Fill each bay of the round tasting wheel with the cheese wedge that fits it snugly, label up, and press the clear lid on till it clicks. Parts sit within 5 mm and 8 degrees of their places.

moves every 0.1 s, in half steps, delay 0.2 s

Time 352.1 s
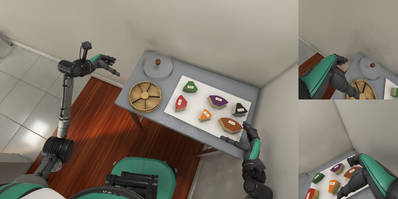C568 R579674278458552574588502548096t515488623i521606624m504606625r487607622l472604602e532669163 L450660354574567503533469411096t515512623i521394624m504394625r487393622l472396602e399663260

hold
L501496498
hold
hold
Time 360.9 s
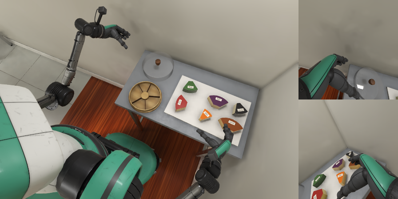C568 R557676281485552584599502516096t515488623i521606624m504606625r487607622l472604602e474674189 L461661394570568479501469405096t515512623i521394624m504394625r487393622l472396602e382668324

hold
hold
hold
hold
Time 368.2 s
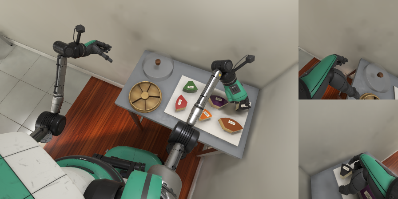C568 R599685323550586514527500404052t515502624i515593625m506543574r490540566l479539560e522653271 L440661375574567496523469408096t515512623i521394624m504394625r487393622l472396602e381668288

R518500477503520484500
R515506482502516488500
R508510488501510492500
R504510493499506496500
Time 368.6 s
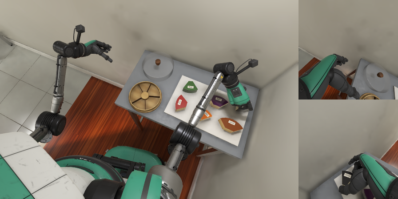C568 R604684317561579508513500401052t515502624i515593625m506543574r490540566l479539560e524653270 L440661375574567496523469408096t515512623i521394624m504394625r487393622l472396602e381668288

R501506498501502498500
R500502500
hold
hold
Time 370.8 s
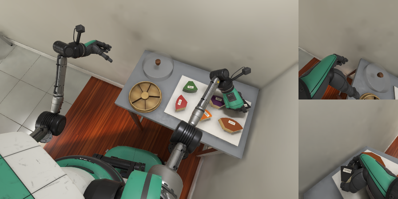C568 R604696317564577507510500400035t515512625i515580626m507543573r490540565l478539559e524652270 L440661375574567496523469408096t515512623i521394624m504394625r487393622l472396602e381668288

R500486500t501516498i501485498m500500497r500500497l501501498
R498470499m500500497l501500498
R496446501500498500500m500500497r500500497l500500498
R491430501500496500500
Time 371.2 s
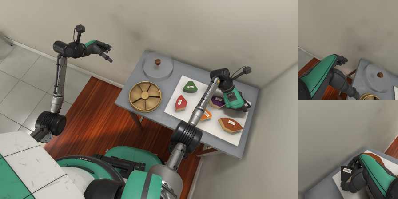C568 R604695317564577507510500400034t515513624i515579625m507544569r490540561l479540556e524652270 L440662375574568496523469408096t515512623i521394624m504394625r487393622l472396602e381668288

R482434502498488499500m500500497r500501497l500500498
R471450505498480499500
R458472507500470500500m500500497r500501498l500501498
R449488508500464500500
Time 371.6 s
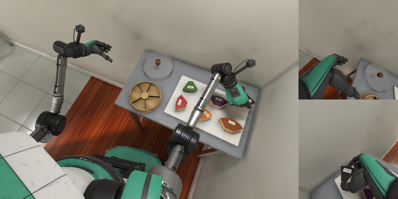C568 R602682318563577510516500401034t515513624i515579625m507544566r490541558l479540553e523655269 L440661375574567496523469408096t515512623i521394624m504394625r487393622l472396602e381668288

R444498509498462499500
R446500509501462498500m500501499r499501499l500501499
R446502509500462500500
R446502509500460500500
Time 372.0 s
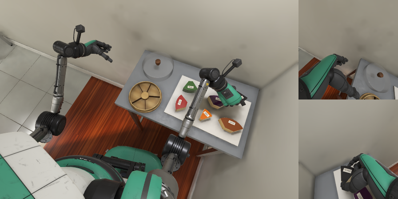C568 R591679320559577526541500409034t515513624i515579625m507544563r490541557l478541552e516667261 L440662375574567496523469408096t515512623i521394624m504394625r487393622l472396602e381668288

R446500509500460500500
R448500510500462500500e489530452
R447500512500462500500e510522446
R448502510500460500500e515518444
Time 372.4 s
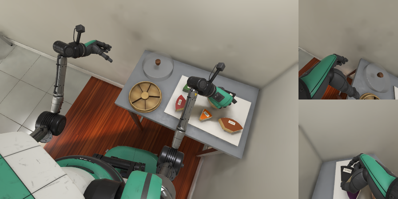C568 R580680323549577542565500424034t515513624i515579625m507545563r490542556l478542551e511676250 L440662375574567496523469408096t515512623i521394624m504394625r487393622l472396602e381668288

R448502510500460500500e507516449
R448502510500460500500
R448500510500460500500
R448500510500462500500
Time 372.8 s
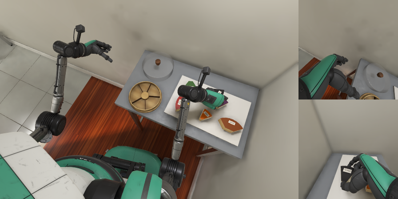C568 R568680326535577554584500446034t515513624i515579625m507545563r490542556l478542551e512680240 L440661375574567496523469408096t515512623i521394624m504394625r487393622l472396602e381668288

R448500510500462500500
R447500512500460500500
R449500512500460500500
R449500512500460500500e513502468
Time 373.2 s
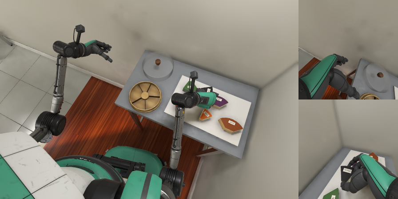C568 R557680328518576562596500471034t515513624i515579625m507545563r490542556l478542551e511683231 L440662375574567496523469408096t515512623i521394624m504394625r487393622l472396602e381668288

R450500511500460500500e517500470
R450502511500462500500e515498473
R449500512500462500500
R447500512500460500500
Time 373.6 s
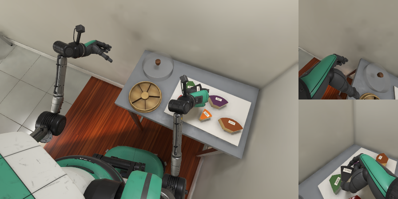C568 R545681331500577564600500500034t515513624i515579625m507545563r490542556l478542551e513683225 L440662375574567496523469408096t515512623i521394624m504394625r487393622l472396602e381668288

R449500512499460502500
R449500512499460502500
R449500514500460500500
R449500514500460500500
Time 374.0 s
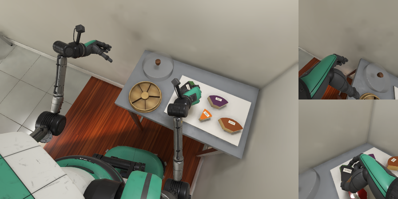C568 R535681333484577562597500525034t515513624i515579625m507545563r490542556l478542551e516683220 L440661375574567496523469408096t515512623i521394624m504394625r487393622l472396602e381668288

R449500514500462500500
R451500513500462500500e530486499
R449500514500460500500
R449500514500460500500
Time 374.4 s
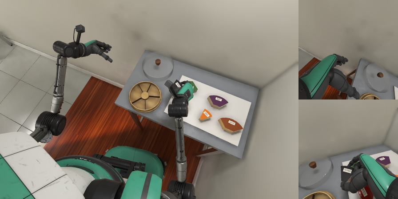C568 R522681337465577554584500554034t515513624i515579625m507545563r490542556l478542551e520681220 L440662375574567496523469408096t515512623i521394624m504394625r487393622l472396602e381668288

R449502514499460502500
R449500514499460502500
R451500515500462500500
R448500516502462501500
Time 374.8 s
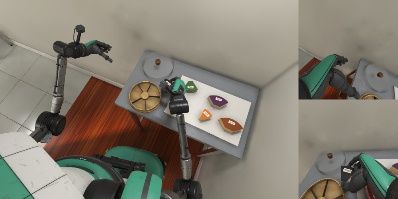C568 R510681340451577541565500576034t515513624i515579625m507545563r490542556l478542551e526678222 L440662375574568496523469408096t515512623i521394624m504394625r487393622l472396602e381668288

R448500516500462500500
R448500516500460500500
R448500516500460500500
R448500516500462500500
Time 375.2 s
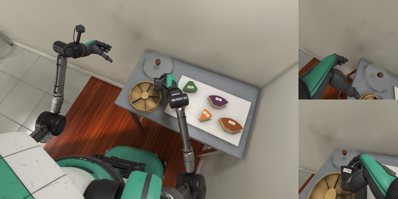C568 R499682343442577526541500591034t515513624i515579625m507545563r490542556l478542551e529675227 L440662375574568496523469408096t515512623i521394624m504394625r487393622l472396602e381668288

R448500516500462500500
R449502514500462500500
R458508513499468502500
R467512510499476502500
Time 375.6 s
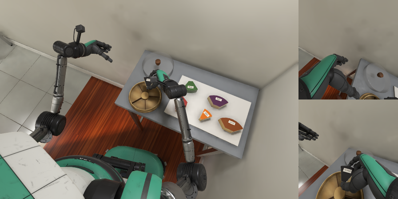C568 R488682345437577508513500599034t515513624i515579625m507545563r490542556l478542551e530673237 L440662375574568496523469408096t515512623i521394624m504394625r487393622l472396602e381668288

R479514506500486500500
R489514501
R498508499500498500500
hold
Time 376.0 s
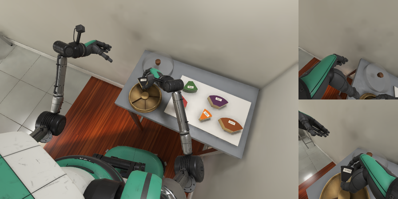C568 R481685347436577498497500600034t515513624i515579625m507545563r490542556l478542551e528671243 L440662375574568496523469408096t515512623i521394624m504394625r487393622l472396602e381668288

hold
hold
R501504503502500501500
R501512503503498503500
R501522503
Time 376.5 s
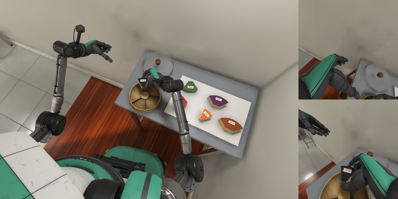C568 R481685347436576498497500600034t515513624i515579625m507545563r490542556l478542551e528671243 L440662375574567496523469408096t515512623i521394624m504394625r487393622l472396602e381668288

R501530503501498503500
R502534501
R502532501
R500524500
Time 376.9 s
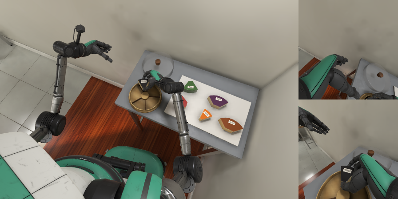C568 R481691348434575498495499600034t515513624i515579625m507545563r490542556l478542551e527672243 L440662375574567496523469408096t515512623i521394624m504394625r487393622l472396602e381668288

R498516499t501511499i501488499r500501499
R499508497t500504500i500496500r500501500
Rt500499500i500501500r500499500
Rt500499500i500501500r500499500
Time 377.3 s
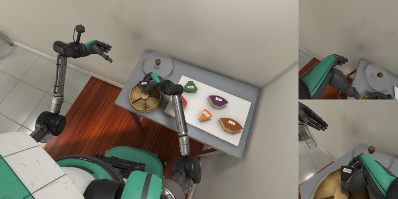C568 R481696348434575498495499600035t515513624i515580625m507545563r490542556l478542551e526673242 L440662375574567496523469408096t515512623i521394624m504394625r487393622l472396602e381668288

Rt500498500i500501500
Rt500498500i500502500
Rt500497500i500503500
Rt500498500m500500501r500500501l500500501
Rt500499500m500499505r500499502l500499504
Rm500498507r500499505l500499503
Rm500499507l501498505
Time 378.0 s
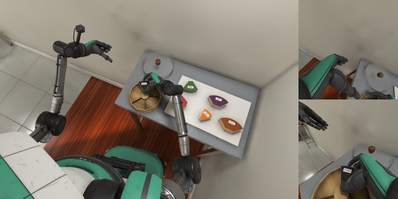C568 R481696347434575498495499600041t515508624i515584626m507544564r490541557l478541552e526673242 L440662375574567496523469408096t515512623i521394624m504394625r487393622l472396602e381668288

Rm500500506l501500503
Rr500501504l500500503
R500498500t500499500i500502500l500500502
R500488500m500500501r500500502
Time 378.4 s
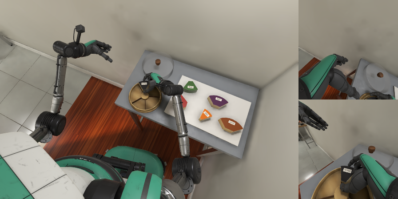C568 R481696347434575498495499600041t515508624i515584626m507543572r490541562l478540557e526673242 L440662375574567496523469408096t515512623i521394624m504394625r487393622l472396602e381668288

R502474501t500497500i500503500r500500502l501500501
R510458501t500494500i500506500l501500501
R522448499500502500500r500499501
R543452498500504500500t500496500r500499501l500499501
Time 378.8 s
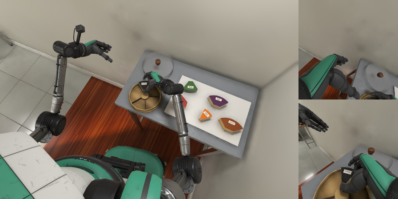C568 R482692348434575498495499600044t515506624i515587626m507543574r490541565l478540559e527673242 L440662375574567496523469408096t515512623i521394624m504394625r487393622l472396602e381668288

R565464496498506499500
R586480495498506499500
R599490495500508500500
R605498495501508498500
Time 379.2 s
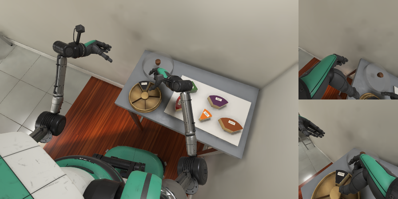C568 R492683347434576500499499600051t515501624i515592626m507543574r490540566l478539560e531670242 L440661375574567496523469408096t515512623i521394624m504394625r487393622l472396602e381668288

R607498496499508497500
R607498496498508499500
R605498495498508499500
R603500495500510500500
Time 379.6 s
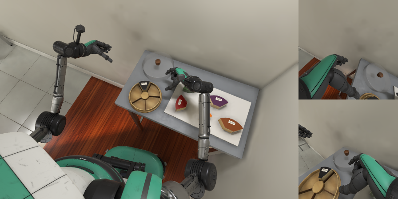C568 R514683346435576503504499600051t515501624i515592626m507543574r490540566l478539560e538666239 L440661375574567496523469408096t515512623i521394624m504394625r487393622l472396602e381668288

R601500496501510498500
R585506497499508497500
R566512497
R541514497500502500500
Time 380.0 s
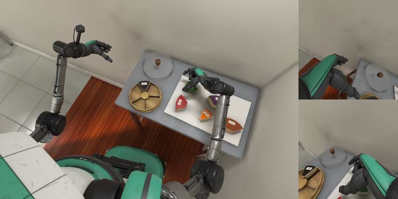C568 R536683346436576508511499599051t515501624i515592626m507543574r490540566l478539560e542662238 L440661375574567496523469408096t515512623i521394624m504394625r487393622l472396602e381668288

R520512498500502500500
R504508499
R500504500
hold
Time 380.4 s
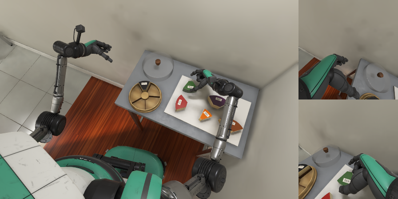C568 R544686345436576508513500599051t515501624i515592626m507543574r490540566l478539560e543661239 L440662375574568496523469408096t515512623i521394624m504394625r487393622l472396602e381668288

hold
R501510498
R501522496t500505500i500496500r500500499l501500499
R503536497t500502500i500499500r500501500
R503540499500498500500t500503500i500498500r500501500
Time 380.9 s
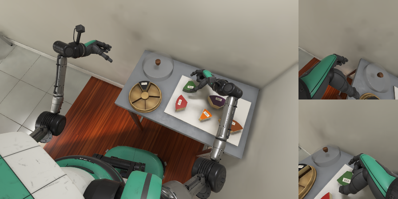C568 R544687345436576508513500599051t515501624i515592626m507543574r490540566l478539560e543661239 L440661375574567496523469408096t515512623i521394624m504394625r487393622l472396602e381668288

R501534498t501507500i501493500m500500499r500500499l500500499
R500520500t500503500i500497500m500501500r500499500l500500501
R501510498t500505500i500496500l500501500
Rt500499500i500501500r500500501l500500501
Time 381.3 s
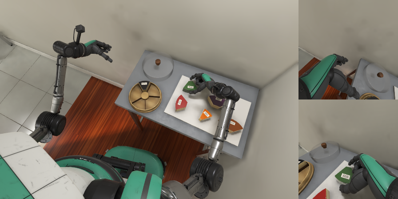C568 R544694345436576508512500599044t515506624i515587626m507543574r490541566l479539559e542662240 L440662375574568496523469408096t515512623i521394624m504394625r487393622l472396602e381668288

hold
R500498500t500502500i500498500
Rt500504500i500496500
Rt500504500i500496500
Rt500504500i500495500
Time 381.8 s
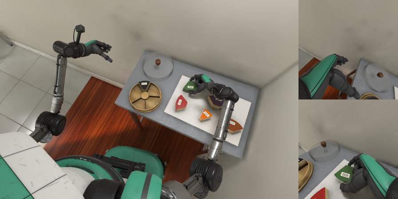C568 R544696344436576508512500599041t515508624i515585626m507544574r490540566l479539560e541663239 L440661375574567496523469408096t515512623i521394624m504394625r487393622l472396602e381668288

hold
Rt500501500i500498500
Rt501507499i501493499m500500499r500500498l500500498
Rt501513499i501488499m500500497r500500497l501500497
R500496500t501514498i501487498r500500497
R500486500t501516498i501485498m500500497r500500497l501501497
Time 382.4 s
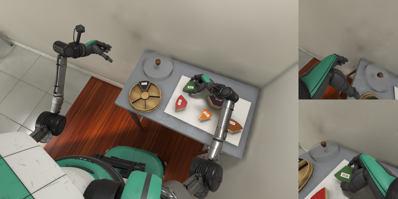C568 R544696344436576508512500599035t515512624i515580625m507544573r490540565l479539559e541663239 L440662375574567496523469408096t515512623i521394624m504394625r487393622l472396602e381668288

R498470499m500500497r500500497
R496448499m500500497r500500497l500500498
R489432496500502500500m500500497r500500497l500500498
R470434490500506500500
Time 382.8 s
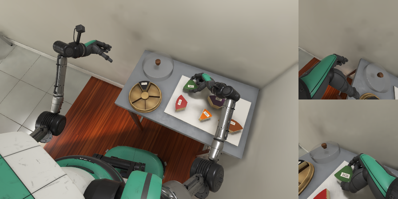C568 R544692344436576508512500599034t515513624i515580625m507544569r490540561l479540555e542662239 L440662375574568496523469408096t515512623i521394624m504394625r487393622l472396602e381668288

R447450482500508500500i502485498m500500497r500501497l500501498
R425472473500512500500
R408488467500514500500m500500497l500501498
R396500463501516503500m500501498r499501499
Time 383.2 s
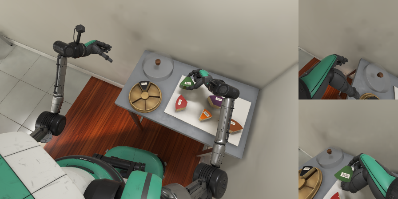C568 R536680342437577511517500599034t515513624i515580625m507544566r491540558l479540553e544662234 L440662375574567496523469408096t515512623i521394624m504394625r487393622l472396602e381668288

R392502464501516503500
R392504464499516502500
R394504464500516500500r500502499l500501499
R394504464500516500500
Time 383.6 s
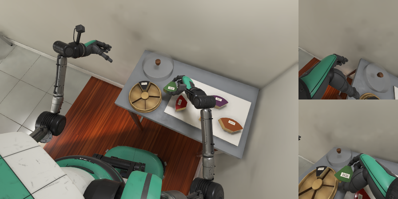C568 R515680335439577519529500596034t515513624i515580625m507545563r490541557l478541551e541667222 L440661375574567496523469408096t515512623i521394624m504394625r487393622l472396602e381668288

R394502464499516502500
R394502464499516502500
R400504466500516500500
R417508470500512500500
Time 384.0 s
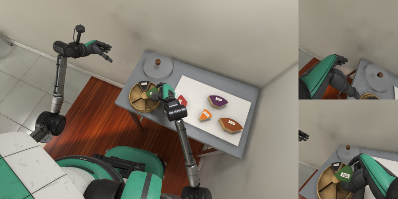C568 R493681328441577526540500591034t515513624i515580625m507545563r490543556l478542551e533674216 L440662375574568496523469408096t515512623i521394624m504394625r487393622l472396602e381668288

R438514477500508500500
R464516488500506500500
R483514494
R494508498
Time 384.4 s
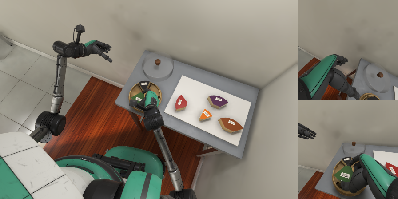C568 R477683322444577531548500588034t515513624i515580625m507545563r490543556l478542550e522680213 L440661375574567496523469408096t515512623i521394624m504394625r487393622l472396602e381668288

hold
R500500500
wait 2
R502504501
R502508501501500498500
